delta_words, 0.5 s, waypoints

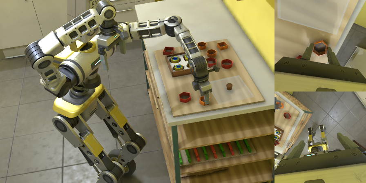R -182 831 1257, 0 100 0, -53 0 -85, 110. L 190 1208 1416, 12 99 3, 24 0 -97, 45. Base. Camera 1247, -7 62 78, 99 11 0

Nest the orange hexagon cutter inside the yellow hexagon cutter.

L left 9 up 47 away 23 cw 1 close 3
